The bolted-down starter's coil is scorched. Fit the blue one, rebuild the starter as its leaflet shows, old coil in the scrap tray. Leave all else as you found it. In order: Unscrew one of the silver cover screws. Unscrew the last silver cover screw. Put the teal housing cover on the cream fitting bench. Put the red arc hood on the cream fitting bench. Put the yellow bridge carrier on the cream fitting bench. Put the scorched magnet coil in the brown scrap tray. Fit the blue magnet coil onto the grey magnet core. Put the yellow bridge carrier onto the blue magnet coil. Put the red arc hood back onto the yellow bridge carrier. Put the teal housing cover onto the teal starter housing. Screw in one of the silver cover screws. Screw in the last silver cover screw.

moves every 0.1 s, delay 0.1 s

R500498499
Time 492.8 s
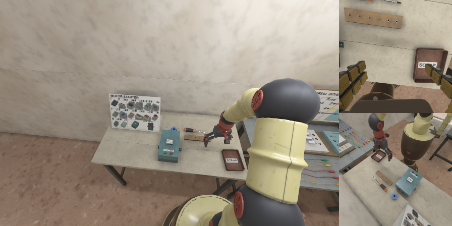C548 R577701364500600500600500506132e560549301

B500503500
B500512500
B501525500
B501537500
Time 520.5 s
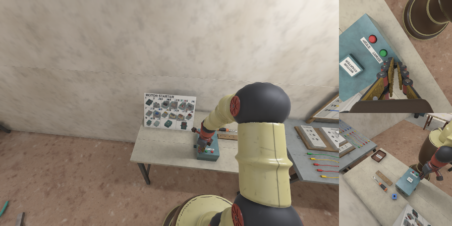C548 R552711357500600500455500411008e549552302

R500498496500439501500
R501498496500439501500
R502498496499439500500
R503498496500439500500
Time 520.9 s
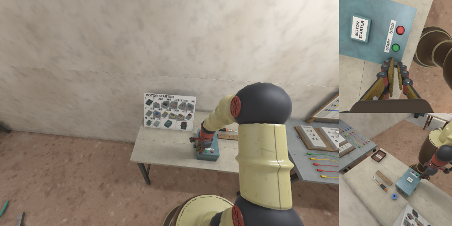C548 R551711355500600500539500408008e548551301

R503498497500439500500
R504498497500439500500
R504498498499438500500
R504498499499439500500
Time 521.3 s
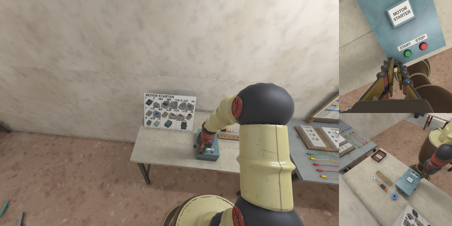C548 R552711355500600501595500470008e549551301

R504498499500439500500
R504498500501439500500
R504498501500439500500
R504498501500439499500
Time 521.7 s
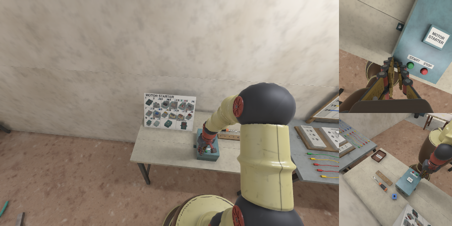C548 R554711355499600500585500553008e550551301

R503498502500438500500
R502498502501438500500
R502498502501443500500
R501498501501463500500
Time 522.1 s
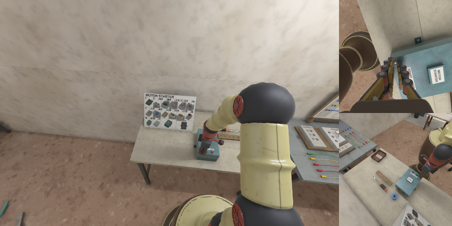C548 R555710356500600500514500599008e550551301

R501498500500485500500
hold
hold
R501498499500501500510
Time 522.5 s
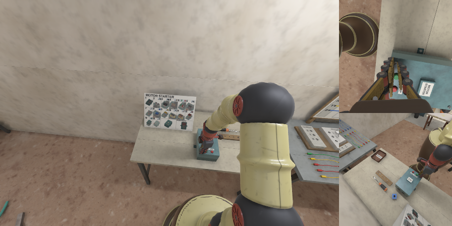C548 R555710356500600500491500600008e550552302

R501498499500500500507
hold
hold
hold
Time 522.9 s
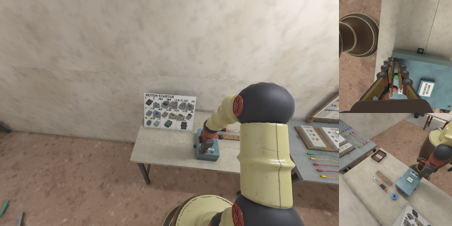C548 R555710356500600500491500600008e550552302

hold
R501499499500504500500
R500499498500524500500
R500498496500547499500
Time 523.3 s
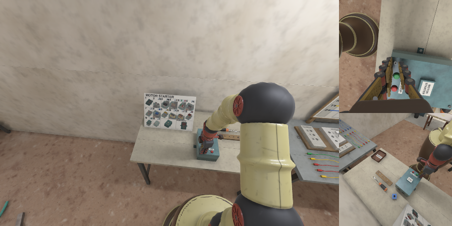C548 R555710356500600500496500600015e550552302

R499498495500559499500
R499498496501561499500
R498499497501561500500
R498499497500561500500
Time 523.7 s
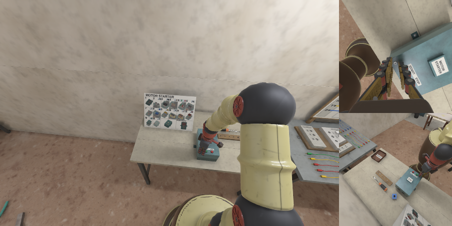C548 R554710355501600500570499571015e550551300

R497499498500561500500
R497499499500561500500
R497498499500561500500
R497498499500561500500
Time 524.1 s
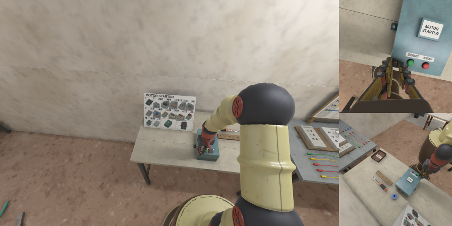C548 R553710354500600500600500493015e549551301

R497498500501561500500
R498499501501561500500
R498499502500562500500
R499499503500562500500
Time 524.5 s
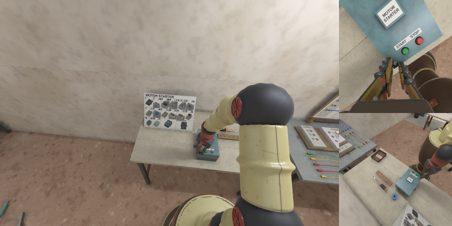C548 R552710355500600500559500419015e549551301

R500498503500561500500
R501499502500561500500
R501499502500561500500
R502499502500561499500
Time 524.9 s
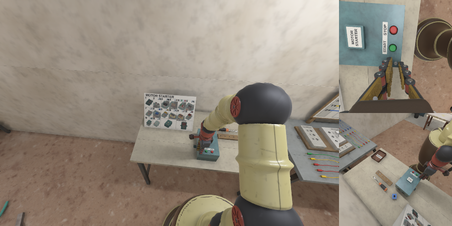C548 R551710356500600500477500403015e549552302

R502498502501561499500
R503498502501557499500
R502498501501537500500
R501499500500515500500
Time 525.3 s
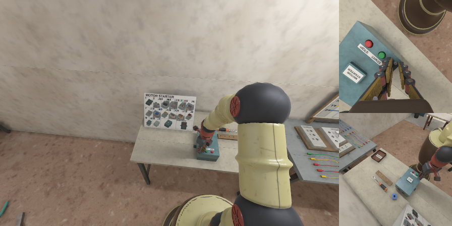C548 R552710358501600500413500450015e549552302

hold
R501499499500500500500
R501498499500500500485
hold
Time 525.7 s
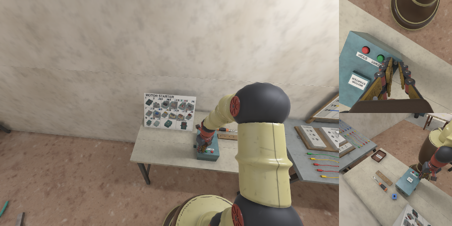C548 R552710358500600500410500456015e549552302

R500498499
hold
hold
hold
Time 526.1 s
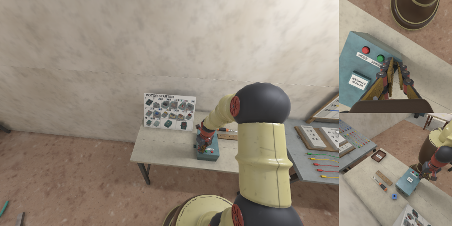C548 R552710358500600500410500456009e549552302

hold
hold
R501498499501496500500
R500498498501476501500
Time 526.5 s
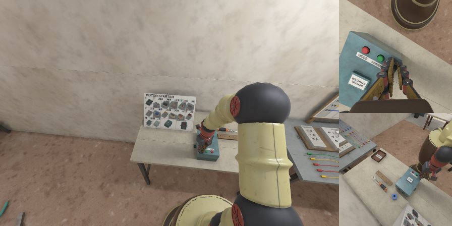C548 R552710357500600500411500454008e549552302

R499498497500454501500
R498498497500441500500
R499499496500438500500
R500499496500439501500
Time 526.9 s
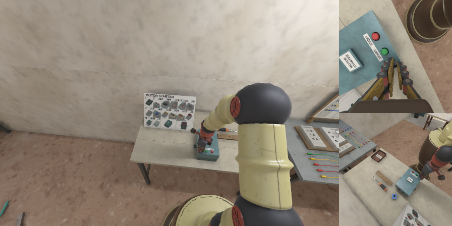C548 R551710357500600501465501406008e548552301

R501499496499439501500
R501499496500439500500
R502499496500439500500
R503499496500439500500
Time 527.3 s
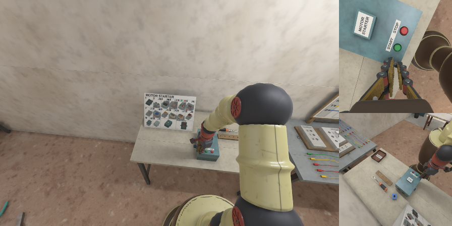C548 R551710355500600501549501413008e549551301

R503499497500439500500
R504499497500439500500
R504499498500439500500
R504499499500439500500
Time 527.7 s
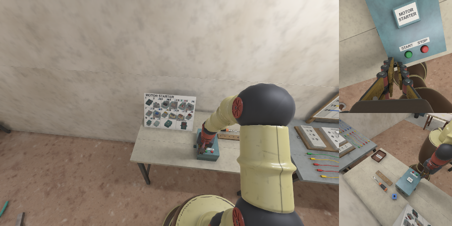C548 R553710355499600500598501480008e549551300

R504499499500438499500
R504499500500438499500
R504499501500439500500
R503499502500439500500
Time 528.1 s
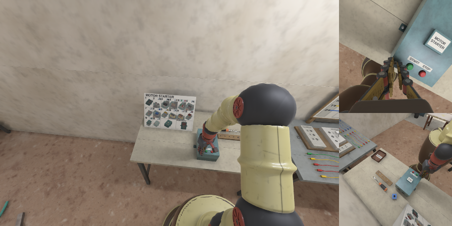C548 R554710355500600500578500562008e550551300

R503499502500439500500
R502499502501439500500
R501499502501443500500
R501499501501463500500
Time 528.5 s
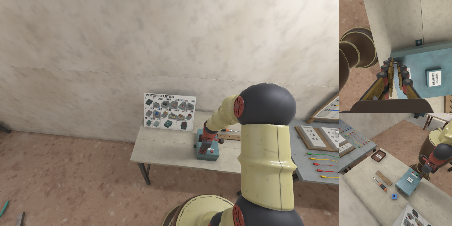C548 R555710356500600500505500600008e550552301

R501499500500485500500
hold
hold
R501499499500500500510
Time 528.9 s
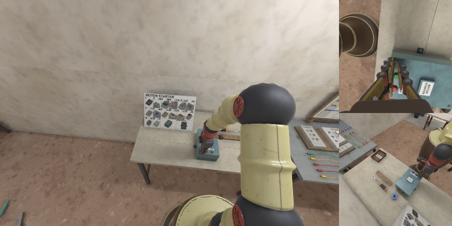C548 R555710356500600500492500600008e550552301

R501499499500500500507
hold
hold
hold
hold
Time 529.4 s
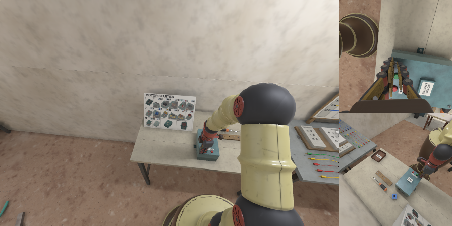C548 R555710356500600500492500600011e550552301

R500499499500504500500
R500498498500524500500
R500498496500546500500
R500498496500558499500
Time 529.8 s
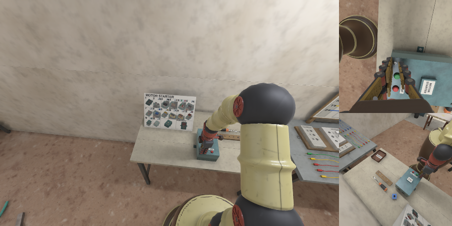C548 R555710356500600500513500599015e550551301

R499498496500561499500
R498498497500561500500
R497499497500561500500
R497499497500561500500
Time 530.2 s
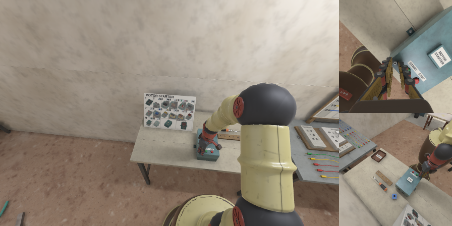C548 R554710355500600500584500555015e550551300

R497499498500562500500
R497498499500562500500
R497498500500561500500
R497498501500561500500
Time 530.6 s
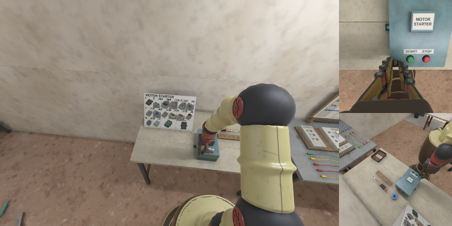C548 R553710354500600500596500471015e549551300

R497499502500561500500
R498499502500561500500
R499499502500561500500
R500498502500561500500
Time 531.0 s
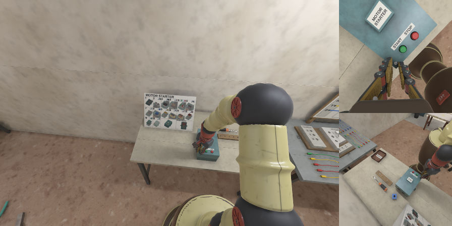C548 R551710355500600500540500409015e549551301

R501499502500561499500
R501499502500561499500
R502499502501562500500
R503498502501562500500
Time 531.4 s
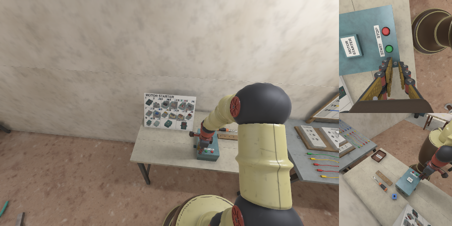C548 R551710357500600500457500410015e549552301

R503499501500557500500
R502499501500537500500
hold
hold
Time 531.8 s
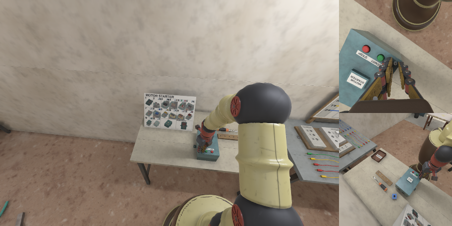C548 R552710358500600500411500455015e549552302

hold
R500498499500500500485
hold
hold
hold
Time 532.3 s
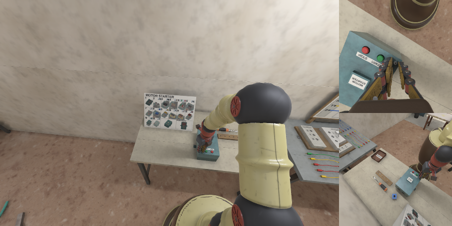C548 R552710358500600500410500456013e549552302

hold
hold
hold
hold
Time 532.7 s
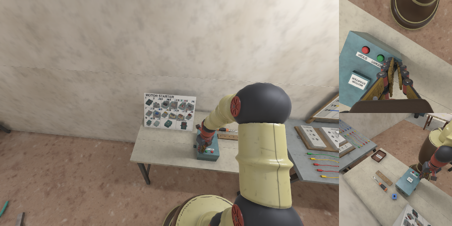C548 R552710358500600500410500456008e549552302

R500498499500496500500
R500498498500476500500
R499498497500454500500
R499498496500442500500
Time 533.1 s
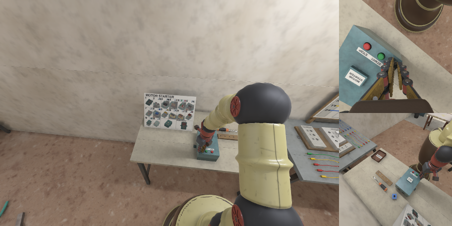C548 R552710357500600500429500430007e549552301

R499498496500439500500
R500498495500439501500
R501498495500439501500
R502498496499439500500
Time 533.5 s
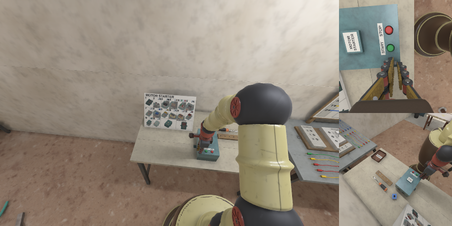C548 R551710356500600501507501400007e549551301

R502498496499438499500
R503498496500438500500
R503497497500439501500
R504497498500439500500
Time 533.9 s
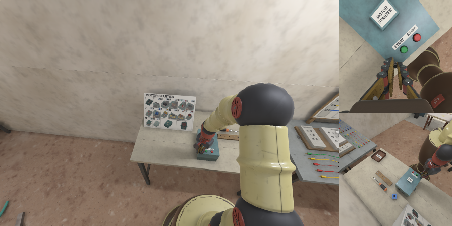C548 R552710355499600501581501441007e549551300

R504497498500439499500
R504497499500439500500
R504497500500439500500
R504497501500439500500
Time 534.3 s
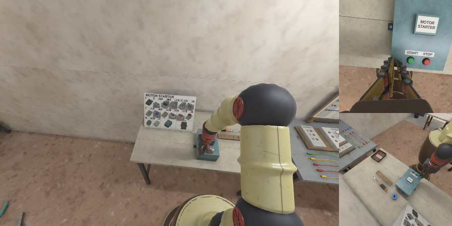C548 R553710354499600500597501523007e549551300

R503497501501439500500
R503497502501439500500
R502497502501439500500
R501497503500438500500
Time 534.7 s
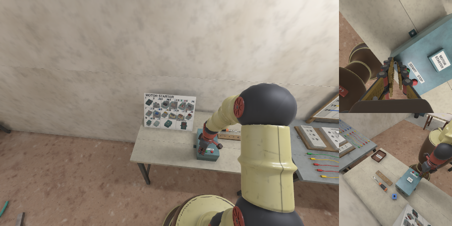C548 R554710355500600500545500589008e550551300

R501497502500442500500
R501498501500463500500
hold
R500499499501498500500
